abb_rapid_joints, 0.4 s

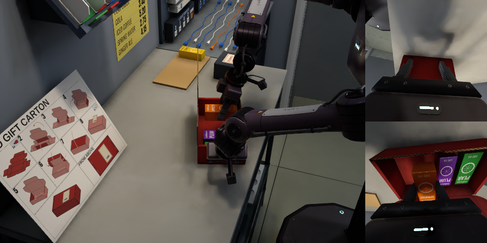R joints 95 25 -105 97 -73 -15 167, 533 -79 91, 31 -4 -95, 10 100 -1, 45. L joints 91 37 -118 80 -38 31 47, 545 103 38, -5 -57 -82, 100 -9 0, 69. Torso joints 765. Base. Camera 727 1039 891, -5 -80 -60, -100 6 -1
T_ROB_R: MoveAbsJ [94.6,24.6,-105.1,96.7,-72.6,-15.2,167.0], vmax, fine, tool0;
T_ROB_R: g_MoveTo 45.1;
T_ROB_L: MoveAbsJ [90.5,37.0,-118.0,80.0,-37.8,31.1,46.8], vmax, fine, tool0;
T_ROB_L: g_MoveTo 69.5;
Set_torso [765.2];
Set_base [0.0,0.0,0.0];

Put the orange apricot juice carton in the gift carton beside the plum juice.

T_ROB_R: MoveAbsJ [89.3,22.2,-107.5,91.9,-67.5,-19.0,164.4], vmax, fine, tool0;
T_ROB_R: g_MoveTo 41.3;
T_ROB_L: MoveAbsJ [90.5,37.1,-118.0,80.0,-37.7,31.1,46.8], vmax, fine, tool0;
